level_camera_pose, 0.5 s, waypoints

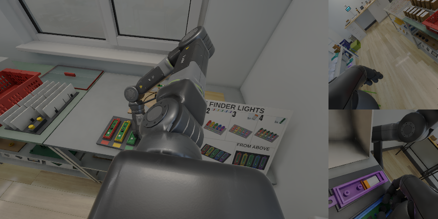R -67 568 338, 0 100 0, 29 0 -96, 8, tips 18 29 106, 18 62 109, 6 44 69, -10 41 61, -22 40 56. L -522 77 -143, 0 100 0, 99 0 -15, 96, tips 15 12 123, 21 -106 124, 4 -106 125, -13 -107 122, -28 -104 102. Base. Head -81 47. Camera 601, 3 74 68, 100 -4 0
R483642335500600500529500404008t500500500i500500500m500500500r500500500l500500500 L370519214500600500599500485096t500500500i500500500m500500500r500500500l500500500 B500500500 E500500

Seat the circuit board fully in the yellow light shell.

R483638335500600500529500404010t500499500i499502500m500500505r500500503l501499503
